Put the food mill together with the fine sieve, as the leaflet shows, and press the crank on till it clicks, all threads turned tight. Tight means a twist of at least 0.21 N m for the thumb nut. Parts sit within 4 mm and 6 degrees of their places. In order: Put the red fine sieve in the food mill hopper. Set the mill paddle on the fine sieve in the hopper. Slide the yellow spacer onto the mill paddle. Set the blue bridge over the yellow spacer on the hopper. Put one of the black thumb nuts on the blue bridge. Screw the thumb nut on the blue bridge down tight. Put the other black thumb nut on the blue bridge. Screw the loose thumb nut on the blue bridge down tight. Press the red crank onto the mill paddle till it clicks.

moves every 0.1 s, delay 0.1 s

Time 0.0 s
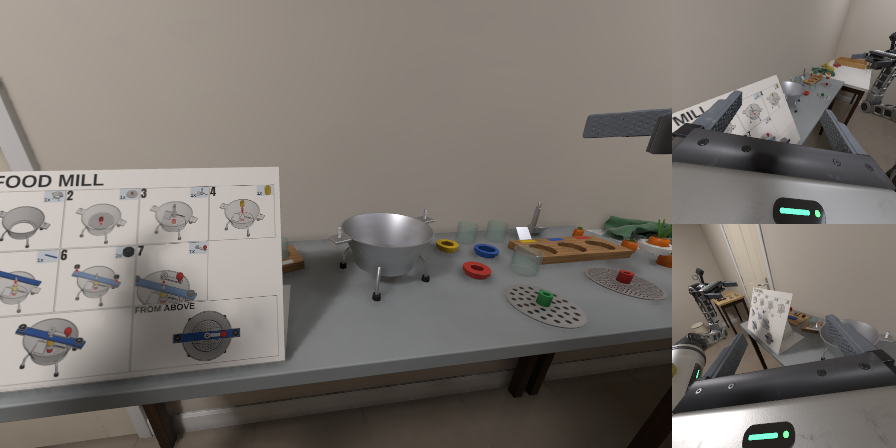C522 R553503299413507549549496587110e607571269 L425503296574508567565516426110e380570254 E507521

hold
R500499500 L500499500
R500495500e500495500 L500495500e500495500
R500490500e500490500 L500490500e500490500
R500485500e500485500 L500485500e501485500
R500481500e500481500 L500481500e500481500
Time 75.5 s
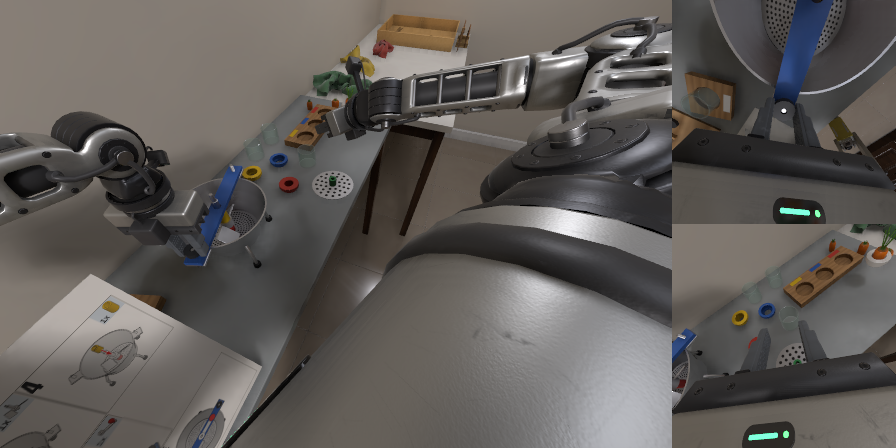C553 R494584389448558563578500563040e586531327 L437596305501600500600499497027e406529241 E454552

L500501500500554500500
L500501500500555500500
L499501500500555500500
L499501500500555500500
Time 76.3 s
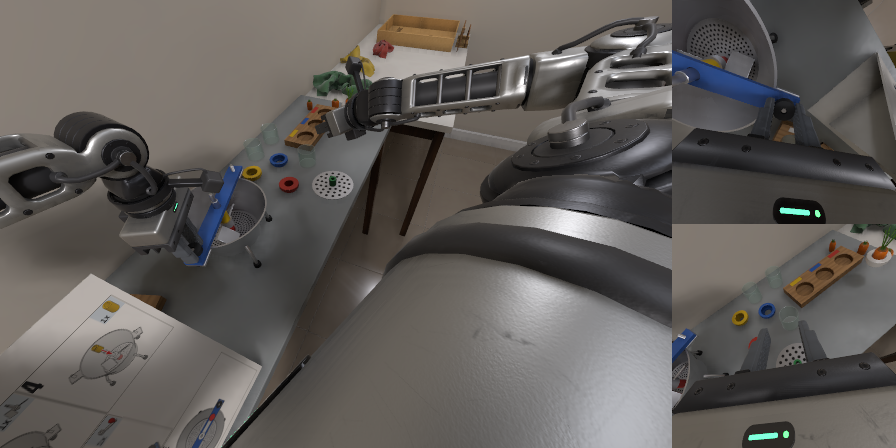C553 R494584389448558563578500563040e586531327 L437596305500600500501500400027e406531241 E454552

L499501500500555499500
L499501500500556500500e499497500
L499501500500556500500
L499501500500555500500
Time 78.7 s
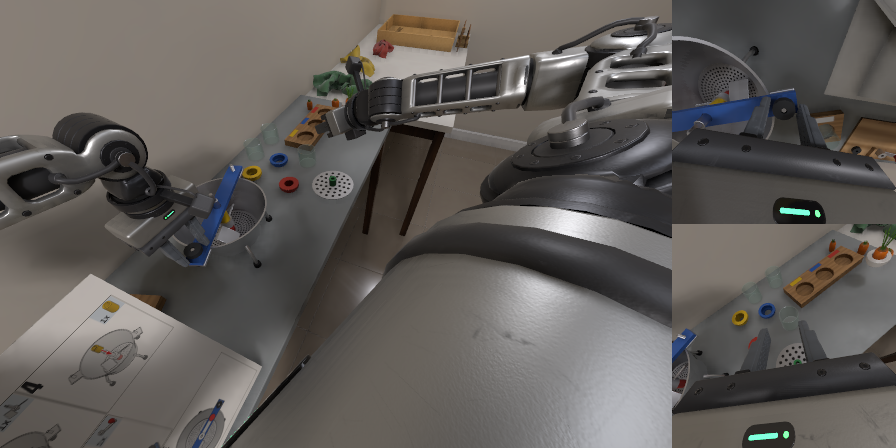C553 R494584389449558563578500563040e586531327 L437596305500600500477500403038e406531241 E454552

L500500500500444500500e499496500
L500500500500445500500
L501500500500445500500
L500500500500444500500
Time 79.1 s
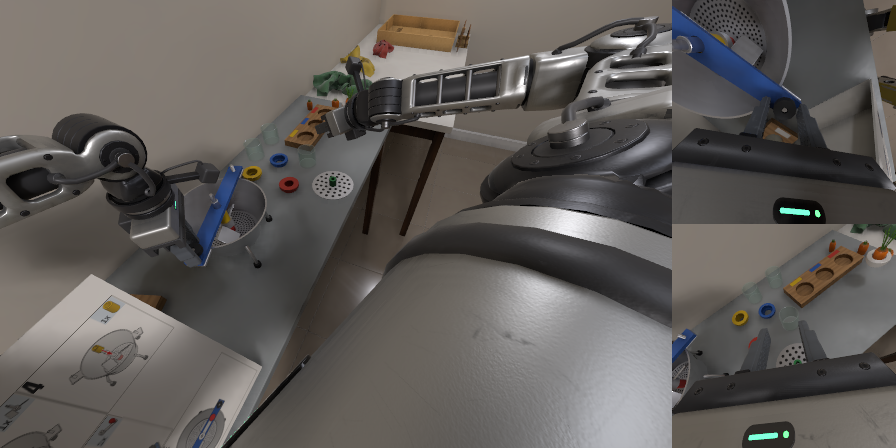C553 R494584389448558563578500563040e586531327 L437597305500600500548500412038e406530241 E454552

L500500500500444501500
L500500500500444501500
L500500500500444500500
L500500500500444500500
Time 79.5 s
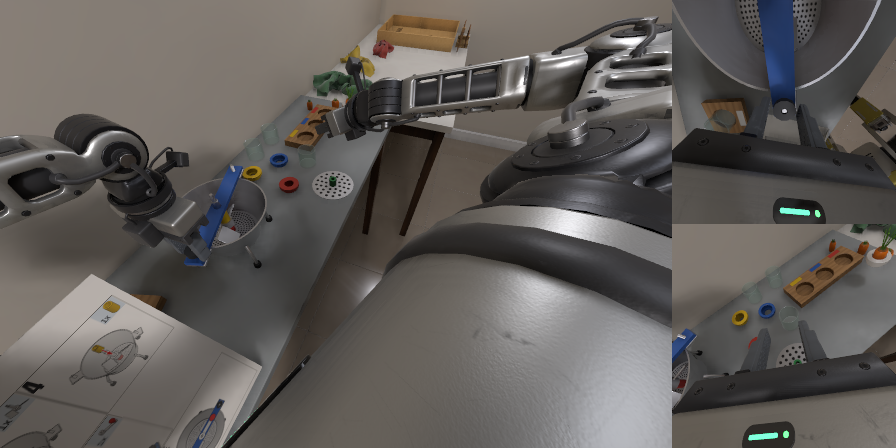C553 R494584389449558563578500563040e586531327 L437597305500600500599500487038e406530241 E454552

L500500500500444500500
L500500500500444500500
L500500500500444500500e501495501
L500500500500444500500
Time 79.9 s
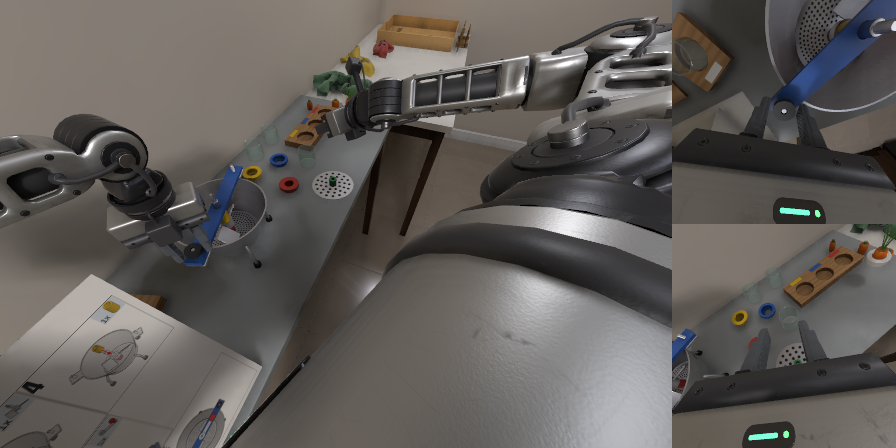C553 R494584389448558563578500563040e586531327 L437597305500600500582500557038e406529241 E454552

L500500500500445500500
L500500500500444500500
L500500500500444500500
L500500500500444500500
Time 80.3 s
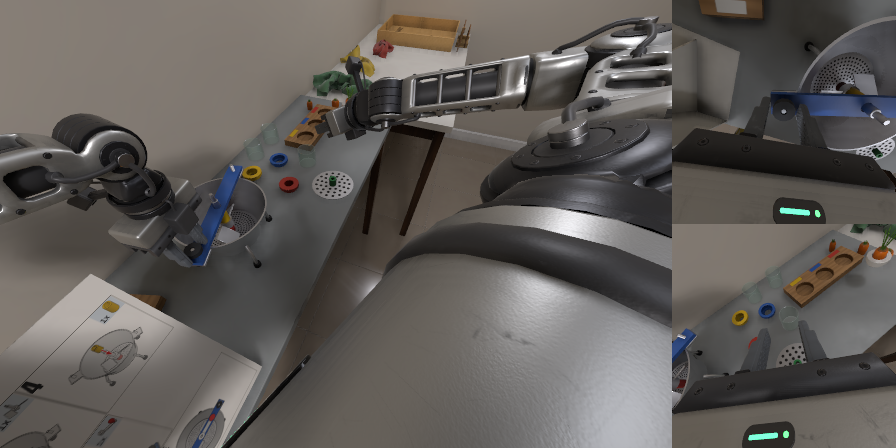C553 R494584389448558563578500563040e586531327 L437596305500600501501499600038e406527241 E454552

L500500500499448500500
L500500500499468500500
L500500500500489500500
L500500500500498500500
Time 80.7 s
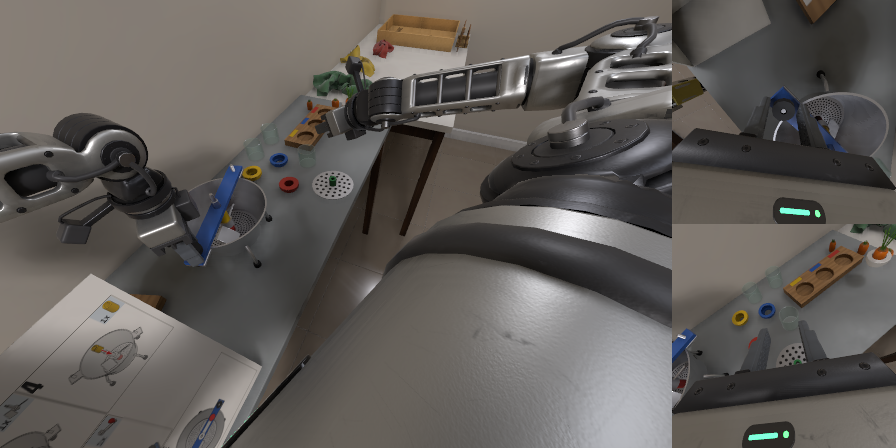C553 R494584389448558563578500563040e586531327 L437597305500600500446500584038e406527241 E454552

hold
L500500500500500500480
hold
hold
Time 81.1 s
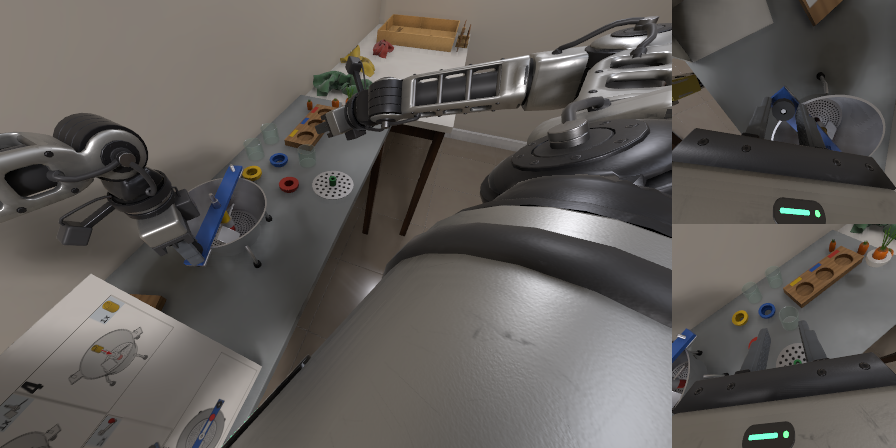C553 R494584389449558563578500563040e586531327 L437597305500600500444500583027e406527241 E454552

hold
L500500500500504500500
L500500500500524500500
L500500500500545500500
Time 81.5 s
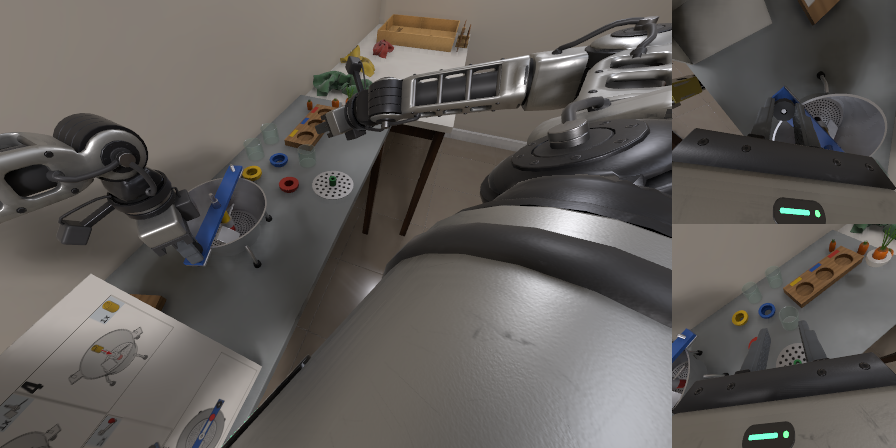C553 R494584389449558563578500563040e586531327 L437597305500600500457500590027e406527241 E454552

L500500500500554500500
L500500500500556500500
L500500500500556500500
L500500500500556500500
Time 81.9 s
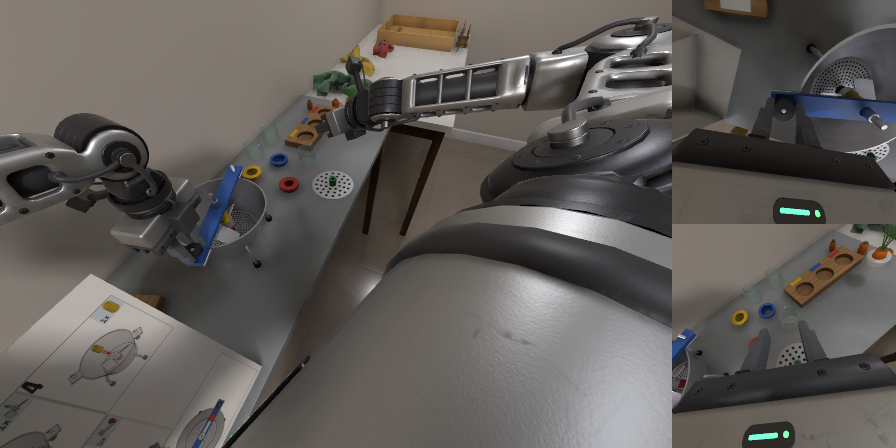C553 R494584389448558563578500563040e586531327 L437597305500600500537500593027e406528241 E454552

L500500500500556499500
L500500500500556499500
L500500500500557500500
L500500500500557500500
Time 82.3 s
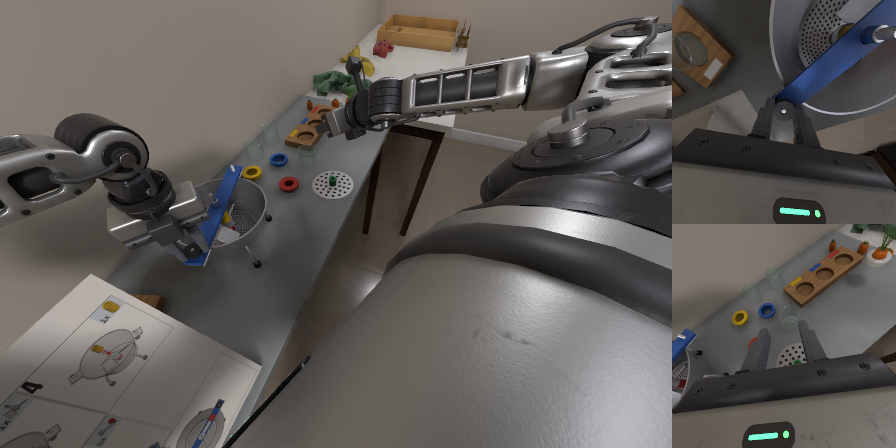C553 R494584389448558563578500563040e586531327 L437597305500600500594500533027e406529241 E454552

L500500500500556499500
L500500500500556499500
L500500500500556500500
L500500500500556500500
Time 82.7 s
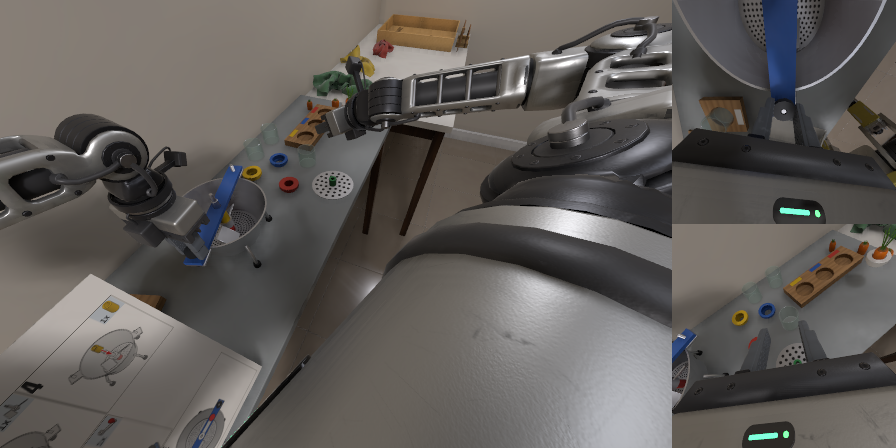C553 R494584389448558563578500563040e586531327 L437597305500600500592501461027e406530241 E454552

L499500500500557499500
L499500500500557500500
L500500500500556500500e500497501
L500500500500556500500
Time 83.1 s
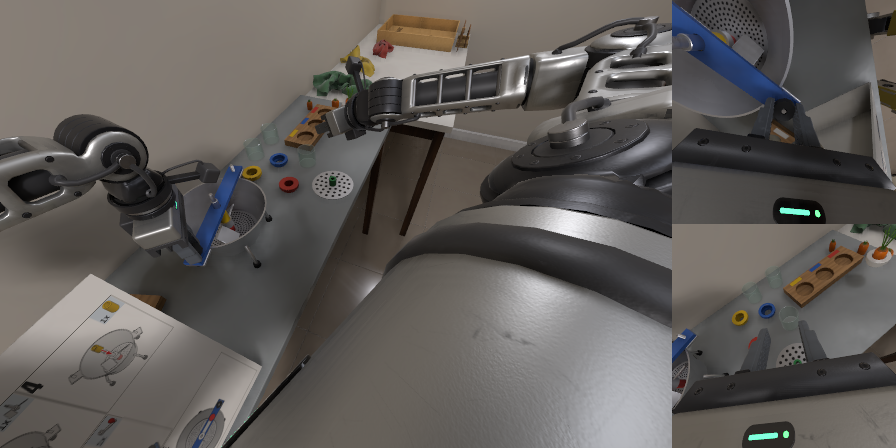C553 R494584389448558563578500563040e586531327 L437597305500600501532501405027e406531241 E454552

L500500500500556500500
L500500500499556500500
L500500500500557500500
L500500500500557500500
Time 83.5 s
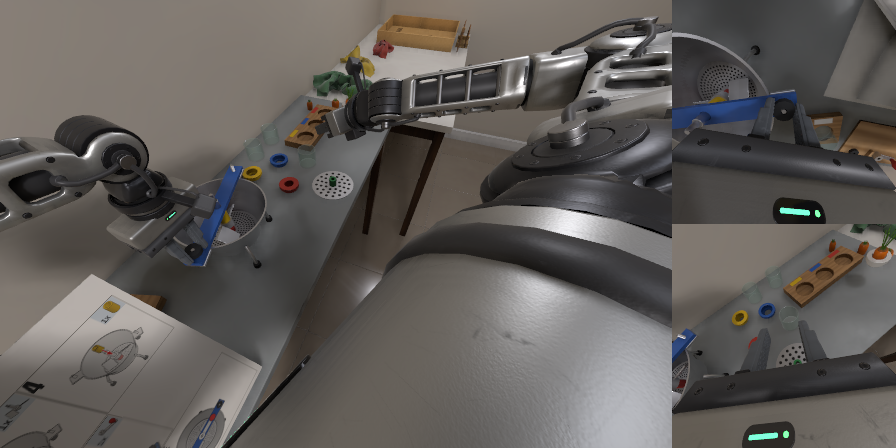C553 R494584389449558563578500563040e586531327 L437597305500600501451501413027e406530241 E454552

L500500500500556500500
L500500500500556500500
L500500500500556500500
L500500501500553500500
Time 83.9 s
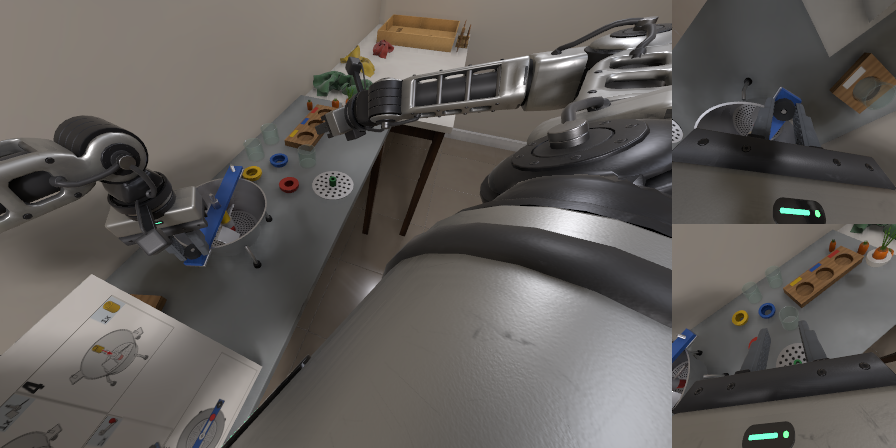C553 R494584389448558563578500563040e586531327 L437597305500600500401500490027e405531241 E454552

L500500501500533500500
L500500501500512500500
hold
hold
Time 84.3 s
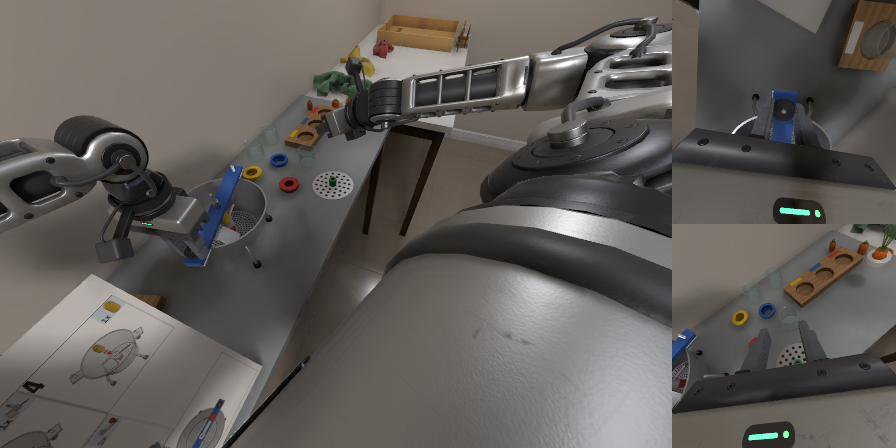C553 R494584389448558563578500563040e586531327 L437597305500600500402500520027e406531241 E454552

L500500500500500500511
hold
hold
hold
L500500500500495500500
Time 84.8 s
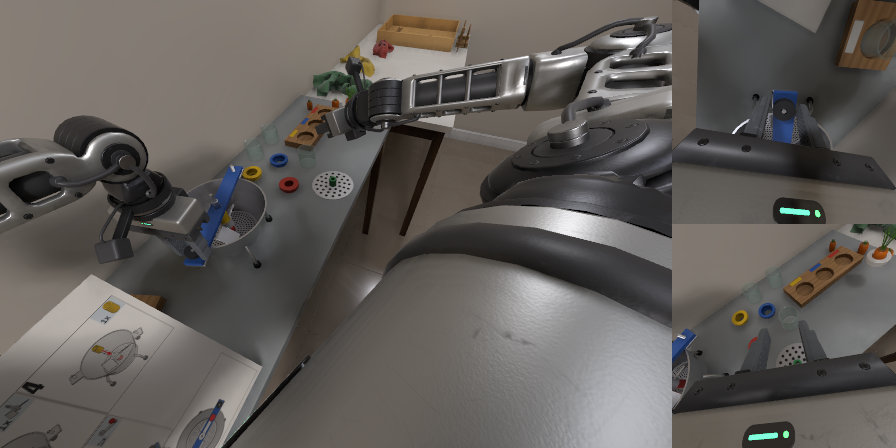C553 R494584389448558563578500563040e586531327 L437597305500600500402500520038e405531241 E454552

L500500500500476500500
L500500500500456500500
L500500500500446500500
L500500500500444500500
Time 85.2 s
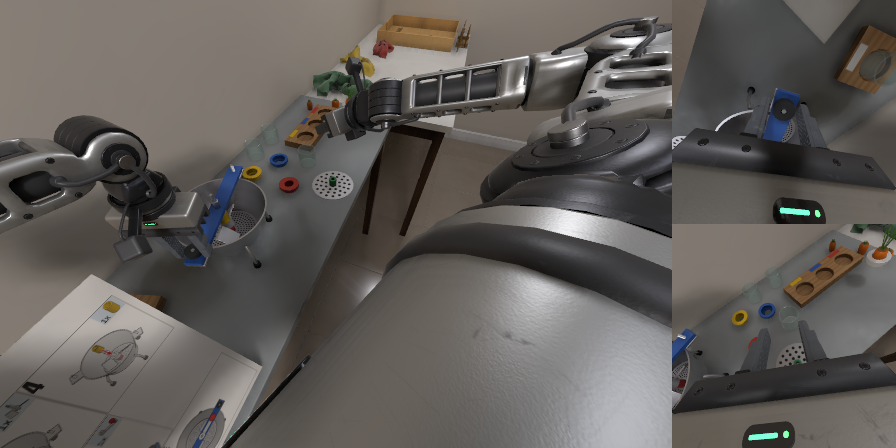C553 R494584389448558563578500563040e586531327 L437597305500600500401500485038e405531241 E454552

L500500500500444500500
L500500500500444500500e500495501
L500500500500444500500
L500500500500444500500
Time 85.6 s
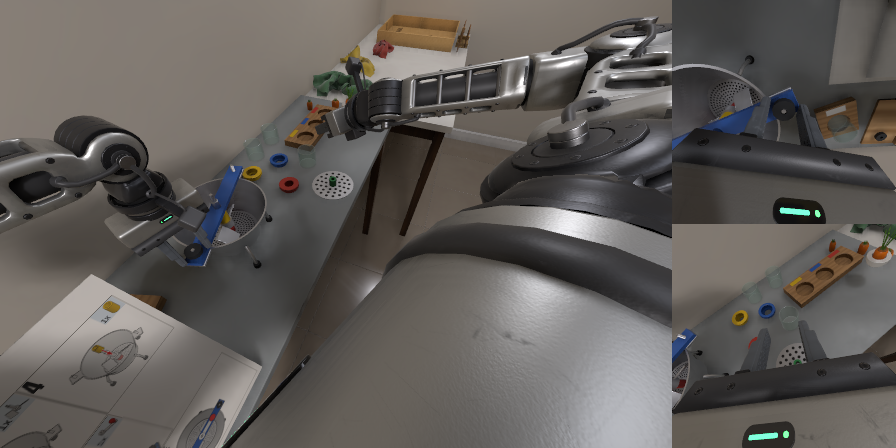C553 R494584389449558563578500563040e586531327 L437597305500600501445500416038e406531241 E454552

L501500500500444500500
L500500500500444500500
L500500500500444500500
L500500500500444500500
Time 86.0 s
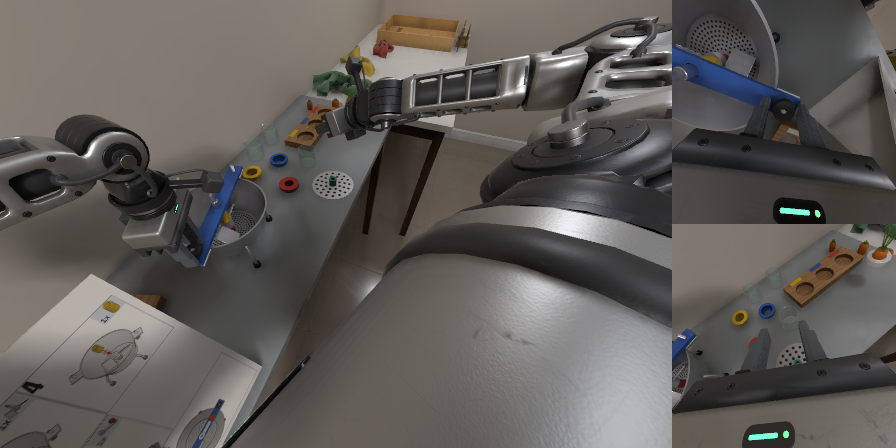C553 R494584389448558563578500563040e586531327 L437597305500600500526500403038e406530241 E454552

L500500500500444500500
L500500500500444500500
L500500500500444500500
L500500500500444500500
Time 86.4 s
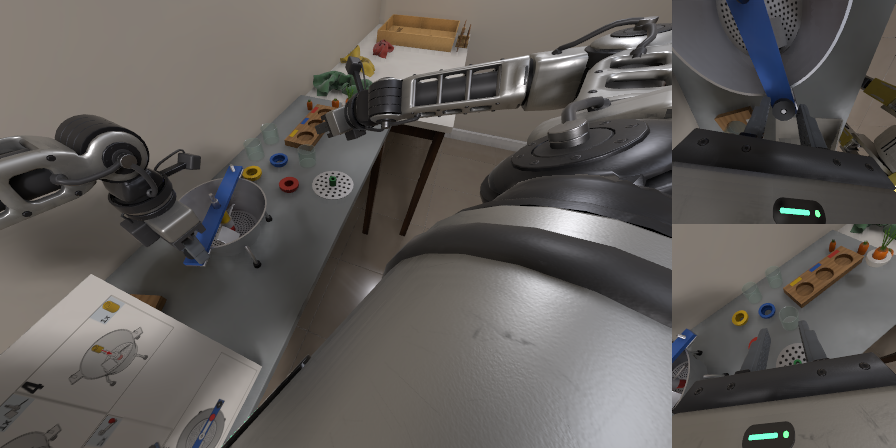C553 R494584389448558563578500563040e586531327 L437597305500600500589500455038e406530241 E454552

L500500500500444500500
L500500500500444500500
L499500500500444500500
L499500500500444500500
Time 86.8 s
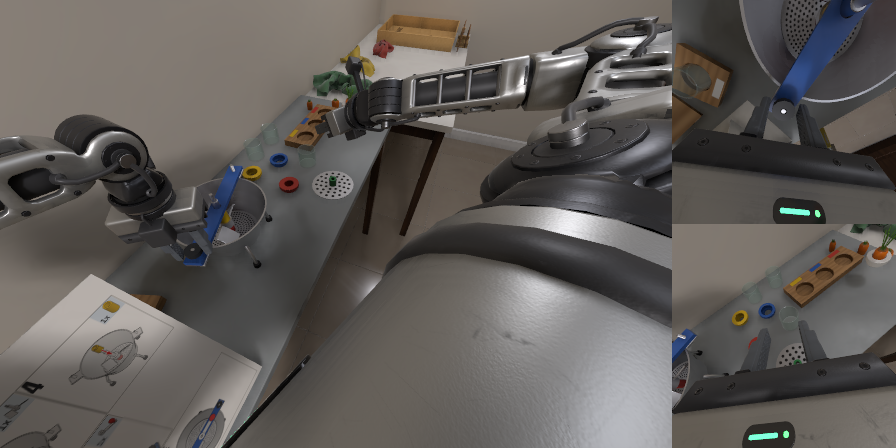C553 R494584389449558563578500563040e586531327 L437597305500600500589500546038e406529241 E454552

L500500500500444500500e501494501
L501500500500445501500
L501499500500445500500
L500500500500444500500
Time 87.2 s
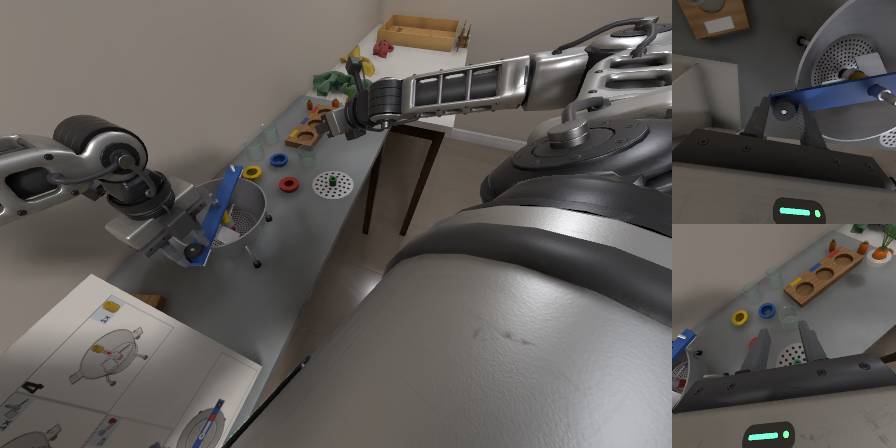C553 R494584389449558563578500563040e586531327 L437597305500600500525500597038e406528241 E454552

L499500500500444500500
L500500500500448500500
L500500500500467500500
L500500500499488500500
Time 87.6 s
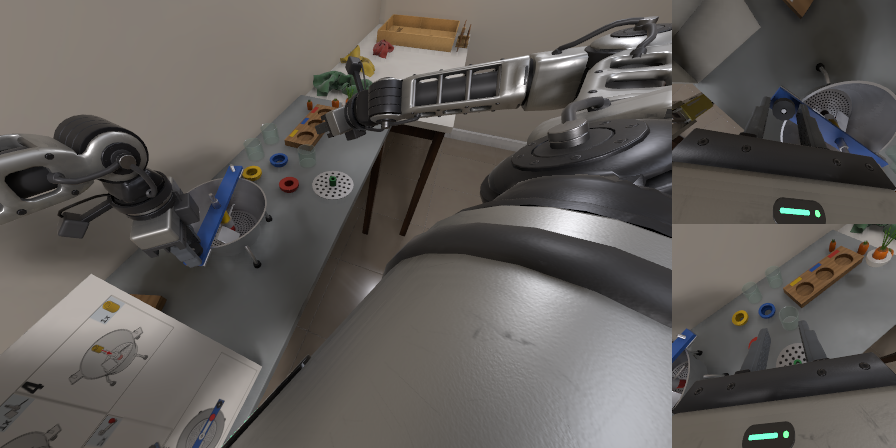C553 R494584389448558563578500563040e586531327 L437597305500600501450499587038e406527241 E454552

hold
hold
L500500500500500500480
hold
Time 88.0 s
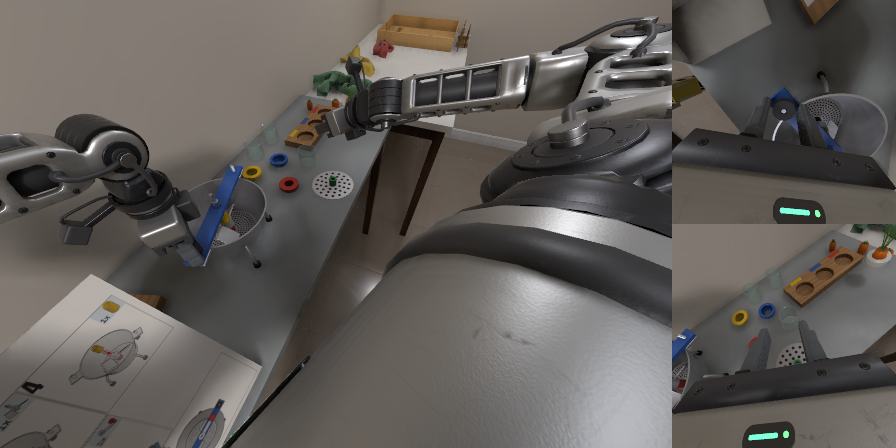C553 R494584389448558563578500563040e586531327 L437597305500600500446500584036e406527242 E454552

hold
hold
L500500500501504500500
L500500500501524500500
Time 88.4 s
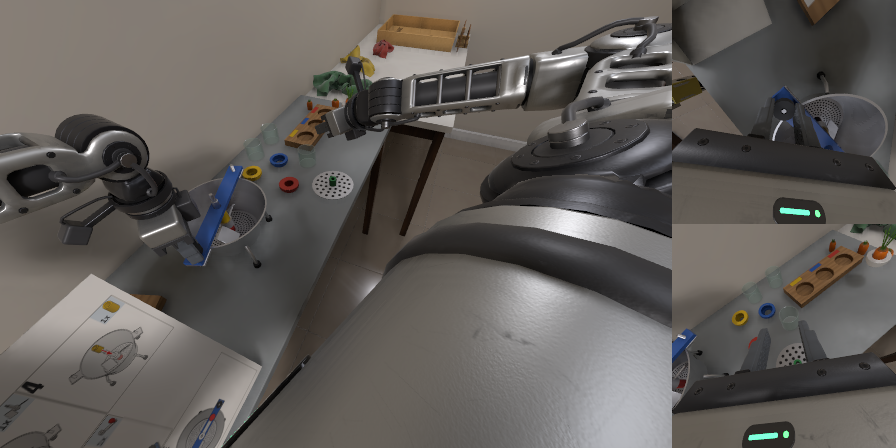C553 R494584389448558563578500563040e586531327 L437597305500600500447500585027e406527241 E454552

L500500500500545500500
L500500500500554500500
L500500500500555499500
L500500500500556499500
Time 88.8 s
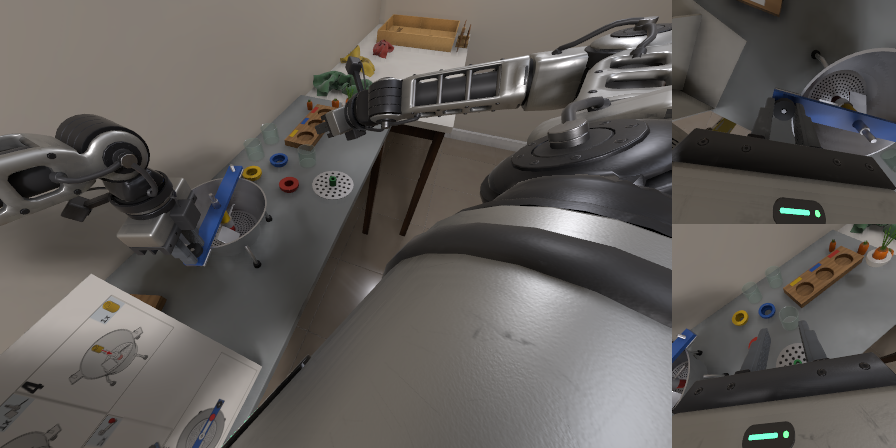C553 R494584389448558563578500563040e586531327 L437597305500600500509500600027e406528241 E454552

L500500500500556499500
L500500500500556499500
L500500500500556499500
L500500500500556499500
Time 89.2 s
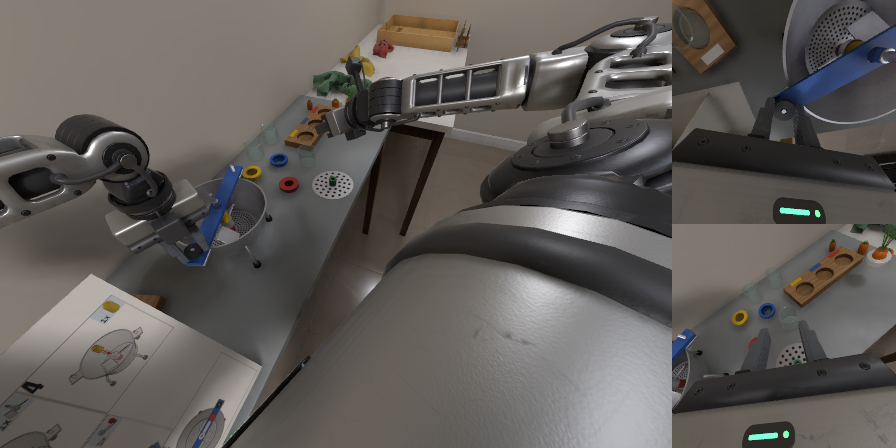C553 R494584389448558563578500563040e586531327 L437597305500600500586500551027e406529241 E454552

L500500500500556499500
L500500500500556499500
L500500500500556499500
L500500500500556499500
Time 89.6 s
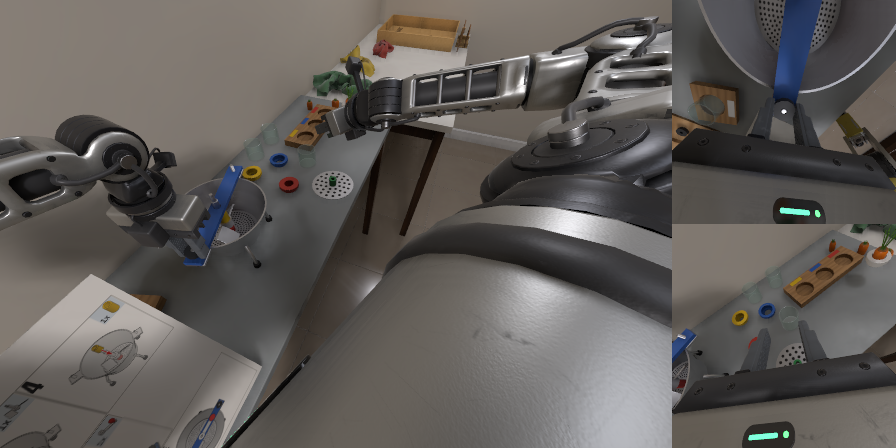C553 R494584389448558563578500563040e586531327 L437597305499600500598501480027e406530241 E454552

L500500500500556499500
L500500500500556499500
L500500500499556500500
L500500500499556500500
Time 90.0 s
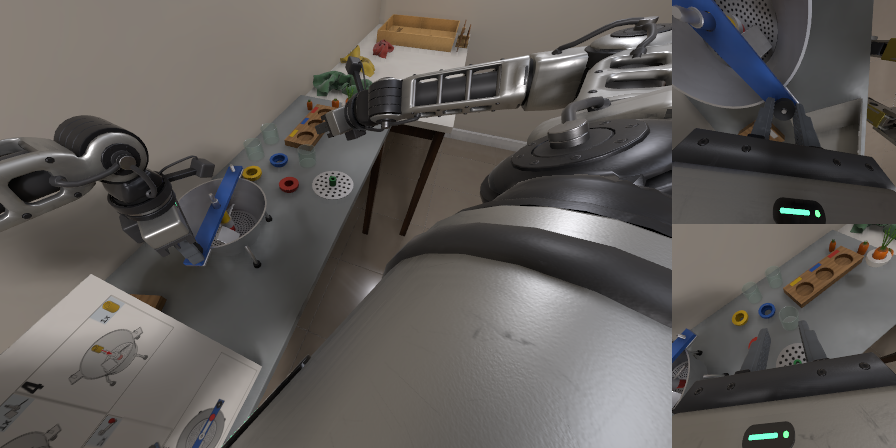C553 R494584389448558563578500563040e586531327 L437597305500600501541501409027e406531241 E454552

L500500500500556500500
L500500500500557500500
L500500500499557500500
L500500500499556500500
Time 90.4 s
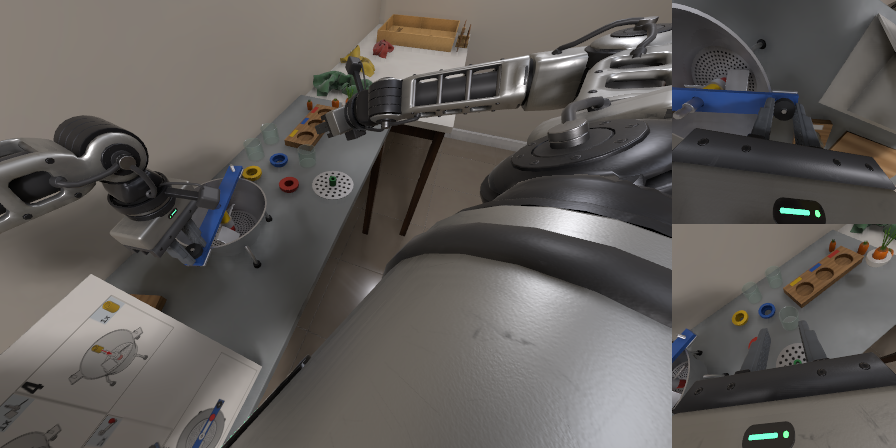C553 R494584389448558563578500563040e586531327 L437597305500600501459501409027e405531241 E454552

L500500500500556500500
L500500500500556500500
L500500500500556500500e501496502
L500500500500556500500
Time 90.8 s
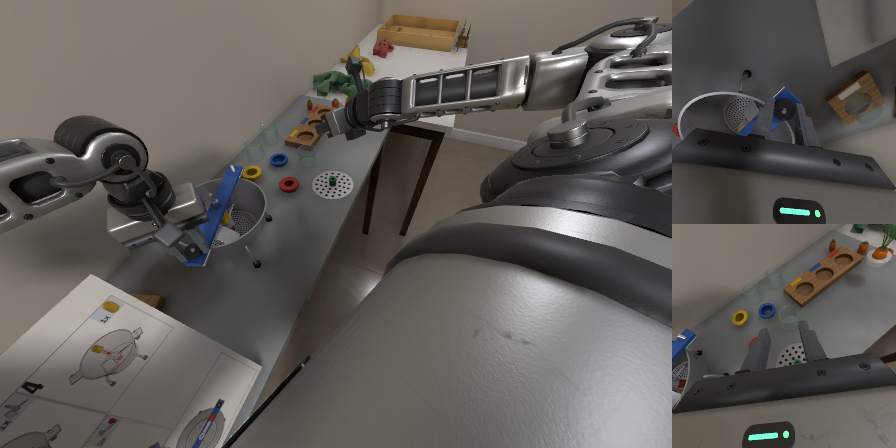C553 R494584389448558563578500563040e586531327 L437597305500600500405500470027e406531241 E454552

L500500500500552500500
L500500500500533500500
hold
L500500500500502500500
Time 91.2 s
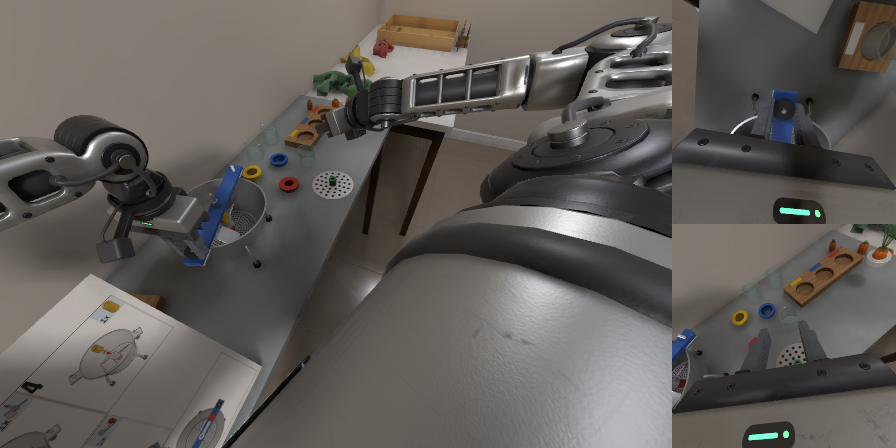C553 R494584389448558563578500563040e586531327 L437597305500600500402500519027e406531241 E454552

hold
L500500500500500500511
hold
hold
hold
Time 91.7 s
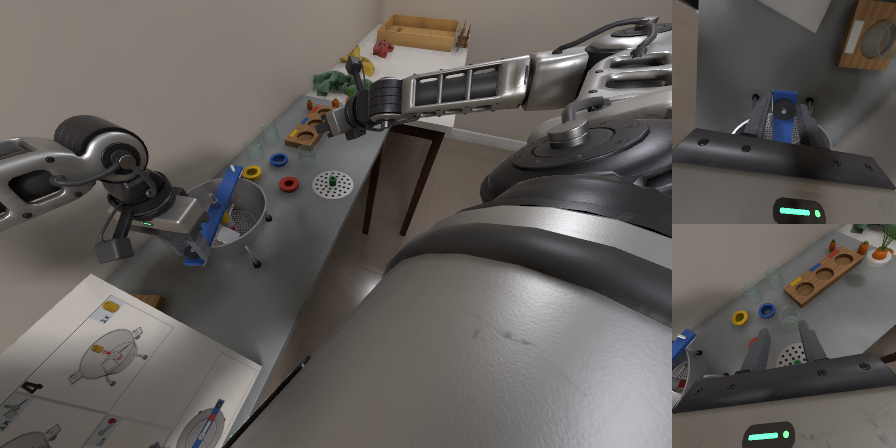C553 R494584389448558563578500563040e586531327 L437597305500600500402500520038e406531241 E454552

L500500500500496500500
L500500500500477500500
L500500500500456500500
L500500500500446500500
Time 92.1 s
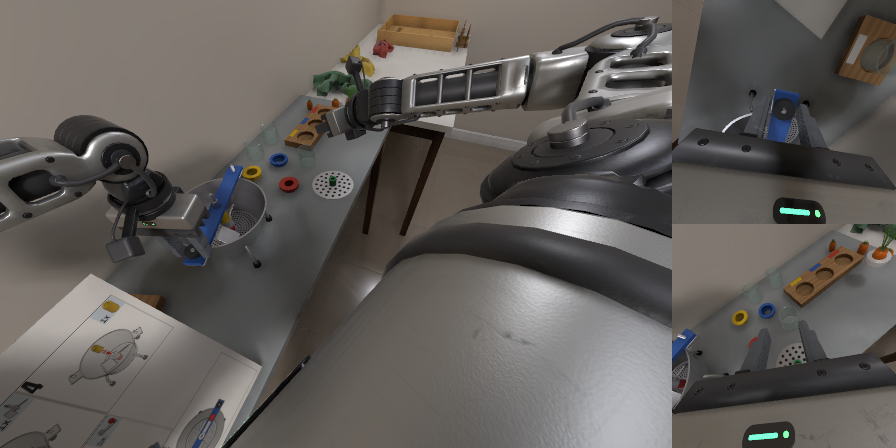C553 R494584389449558563578500563040e586531327 L437597305500600500401500486038e406531241 E454552

L500500500500444500500
L500500500500444500500
L500500500500444500500
L500500500500444500500
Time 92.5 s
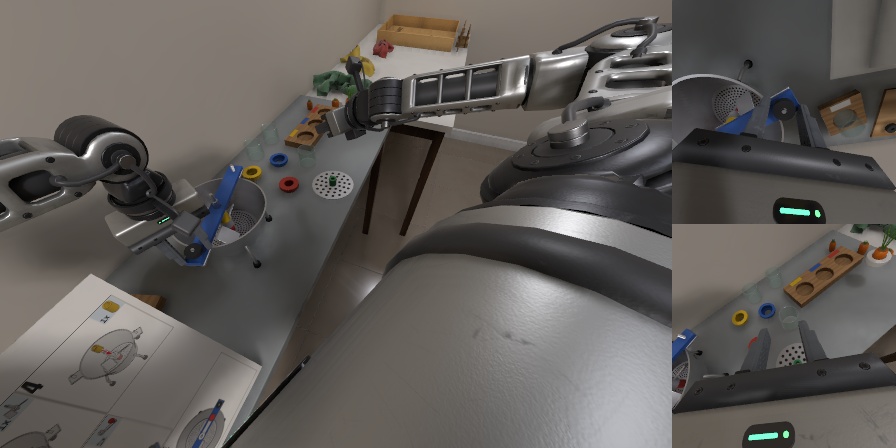C553 R494584389449558563578500563040e586531327 L437597305500600500436500423038e406531241 E454552

L500500500500444500500
L500500500500444500500
L500500500500444500500
L500500500500444500500
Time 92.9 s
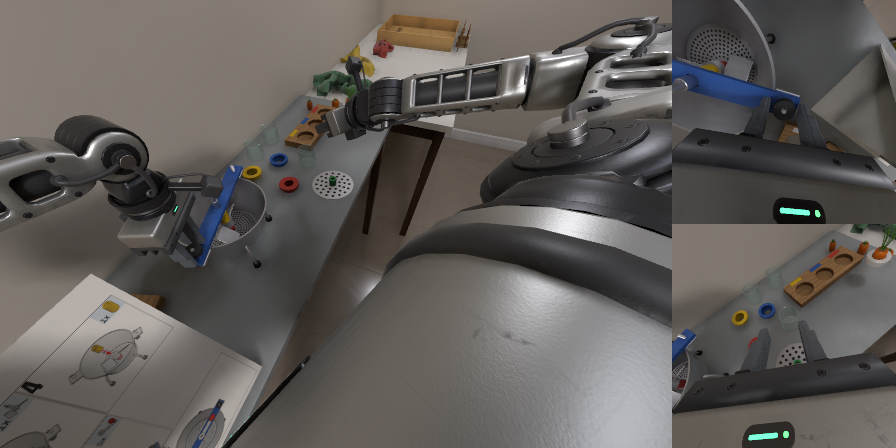C553 R494584389449558563578500563040e586531327 L437597305500600500525500403038e406531241 E454552

L500500500500444500500
L500500500500444500500e500497501
L500500500500444500500
L500500500500444500500
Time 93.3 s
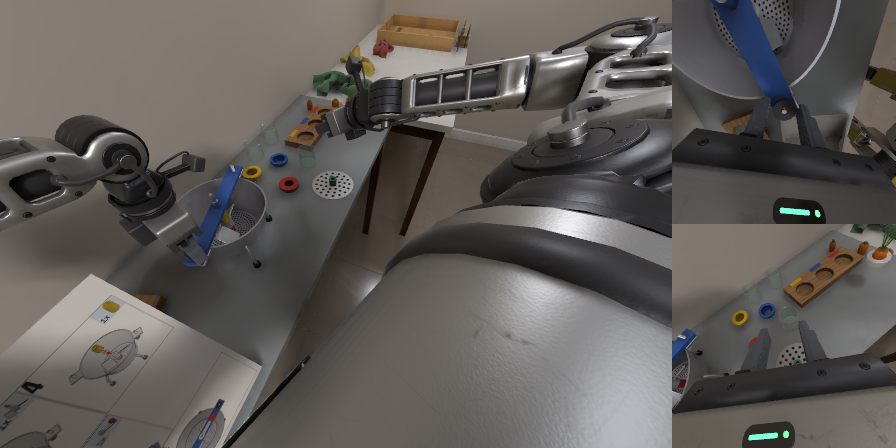C553 R494584389448558563578500563040e586531327 L437597305500600500584500445038e406530241 E454552

L500500500500445500500
L500500500500445500500
L500500500500444500500
L500500500500444500500
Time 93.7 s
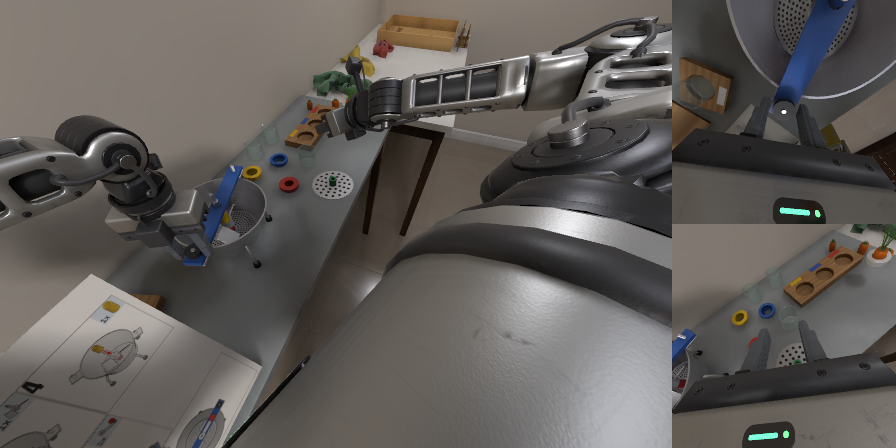C553 R494584389449558563578500563040e586531327 L437597305500600500593500536038e406530241 E454552

L500500500500444500500
L500500500500444500500e501495501
L500500500500444500500
L500500500500444500500
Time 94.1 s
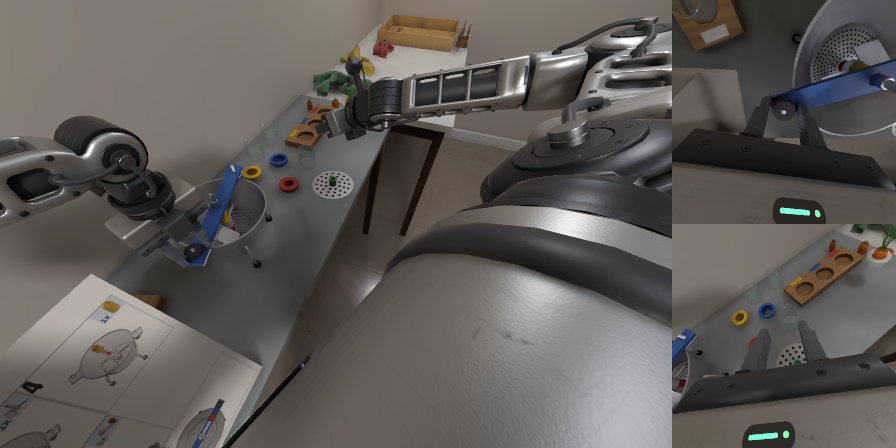C553 R494584389449558563578500563040e586531327 L437597305500600500545500589038e406529241 E454552

L500500500500444500500
L500500500499444500500
L500500500499448500500
L500500500500468500500
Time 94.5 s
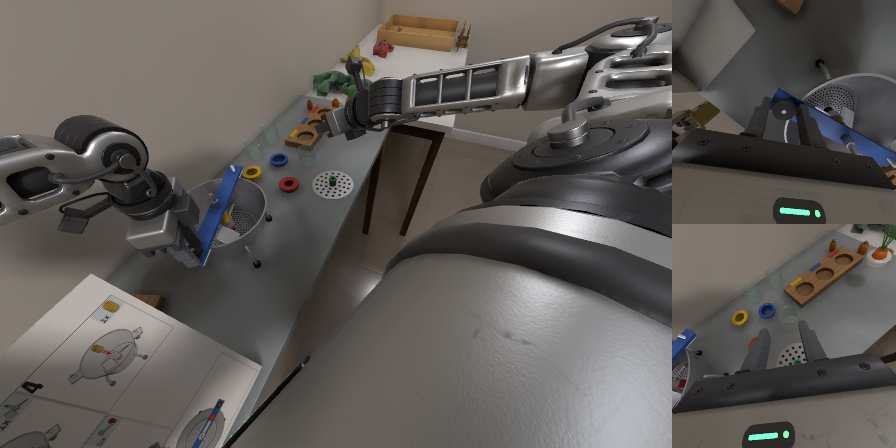C553 R494584389448558563578500563040e586531327 L437597305500600500464500593038e406528241 E454552

L500500500500488500500
hold
hold
L500500500500501500480
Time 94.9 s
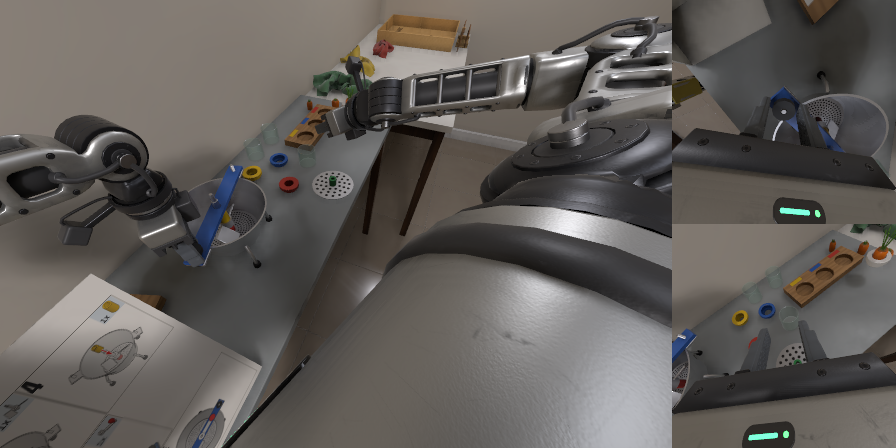C553 R494584389448558563578500563040e586531327 L437597305500600500447500585038e406528241 E454552

hold
hold
hold
L500500500500504500500
L500500500500524500500
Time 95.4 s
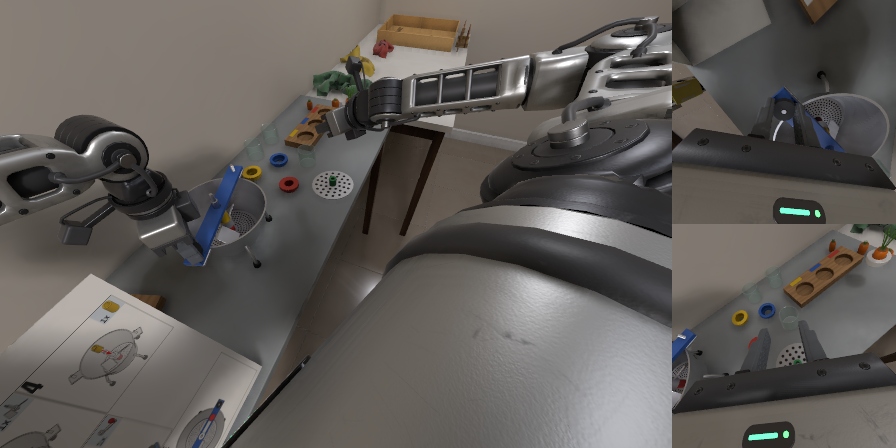C553 R494584389449558563578500563040e586531327 L437597305500600500447500585027e406528241 E454552

L500500500500546500500
L500500500501556500500
L500500500501557500500
L500500500500558500500
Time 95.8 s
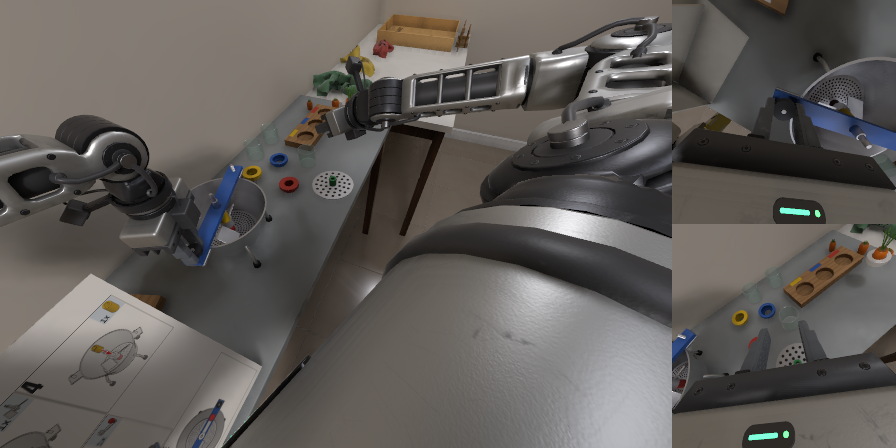C553 R494584389448558563578500563040e586531327 L437597305500600500512500599027e406529241 E454552

L500500500500558500500
L500500500500558499500
L500500500500558499500
L500500500500558499500
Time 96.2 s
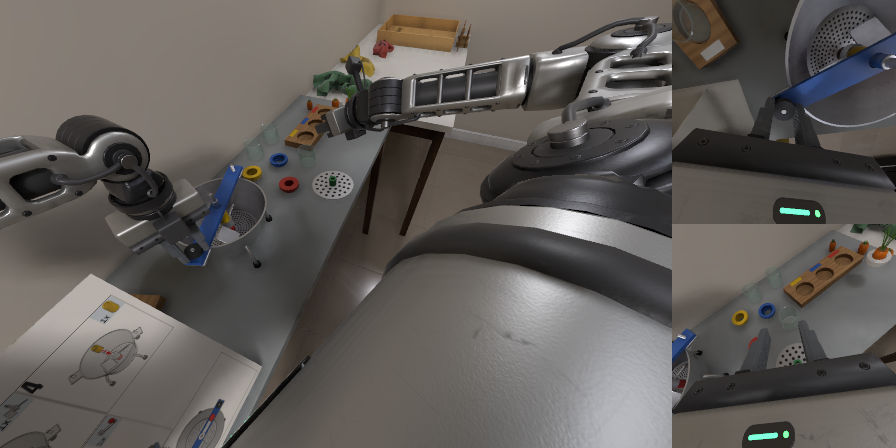C553 R494584389448558563578500563040e586531327 L437597305500600500584500555027e406530241 E454552

L500500500500558499500
L500500500500558499500
L500500500500558499500
L500500500500558499500
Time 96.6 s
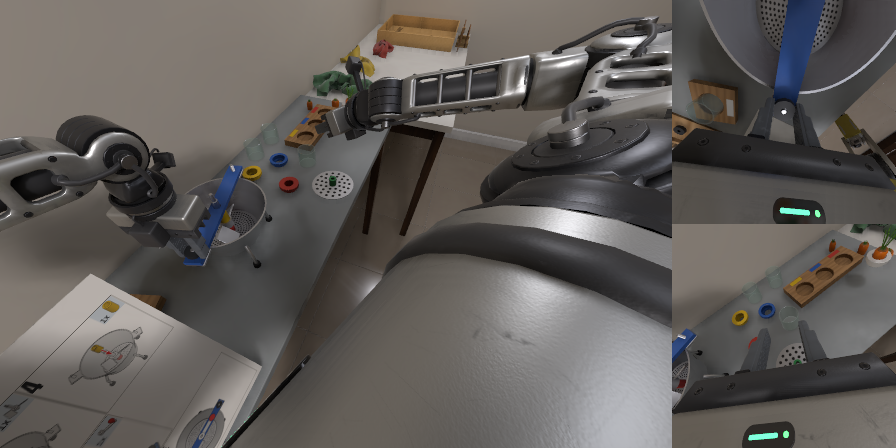C553 R494584389448558563578500563040e586531327 L437597305499600500598501482027e406530241 E454552

L500500500500558499500
L500500500500558499500
L500500500500558500500e501498502
L500500500500558500500
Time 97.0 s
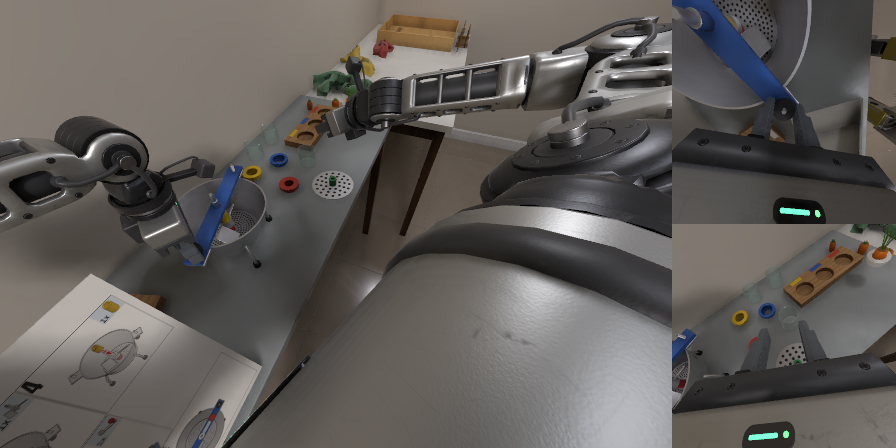C553 R494584389448558563578500563040e586531327 L437597305500600501540501408027e406530241 E454552

L500500500500558500500
L500500500500558500500
L500500500500556500500
L500500500500549500500
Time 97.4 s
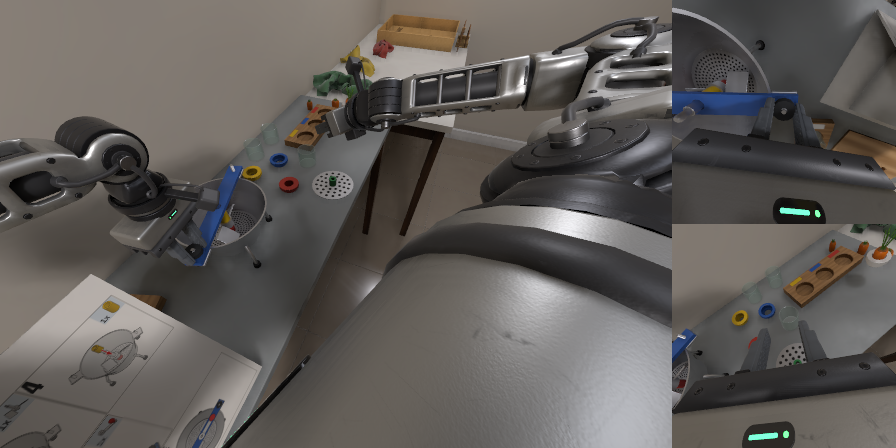C553 R494584389449558563578500563040e586531327 L437597305500600500466500406027e406531241 E454552

L500500500500541500500
L500500500500532500500
L500500500500526500500
L500500500500520500500
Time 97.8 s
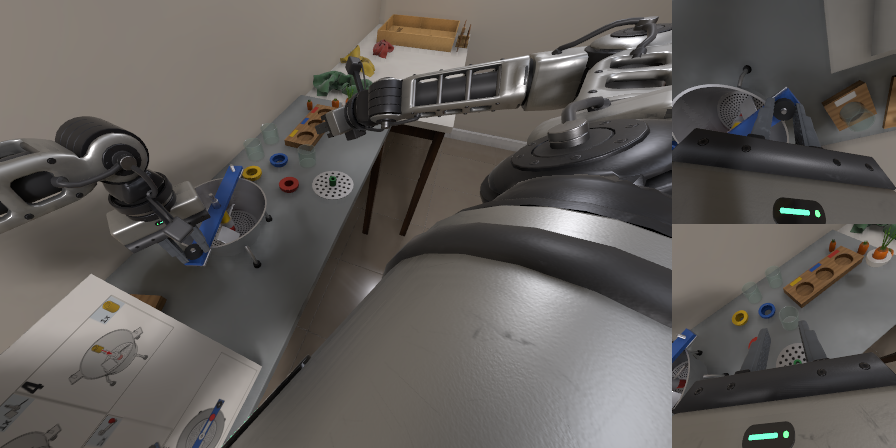C553 R494584389449558563578500563040e586531327 L437597305500600500417500444027e406531241 E454552

L500500500500516500500
L500500500500510500500
hold
hold
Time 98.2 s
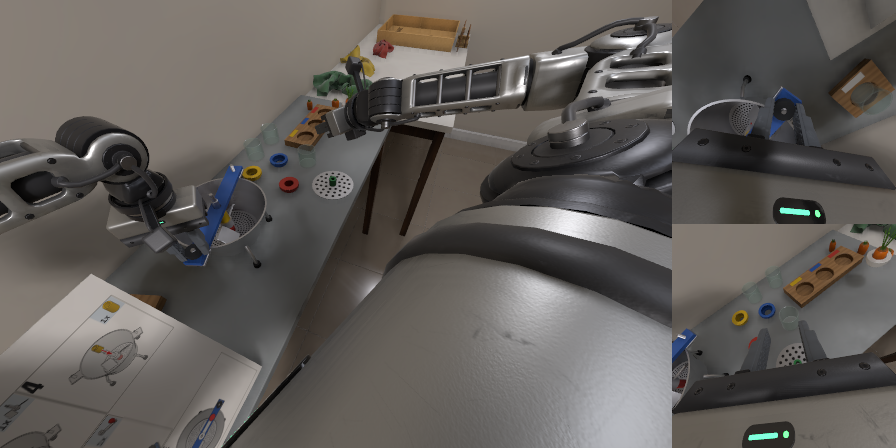C553 R494584389448558563578500563040e586531327 L437597305500600500407500463027e406531241 E454552

R497488496500496499506 L500500500500501500519
R494475491499491498500 L500499500
R493465488498488496500 L500491500
R491460485497486495500 L499481499499499500500
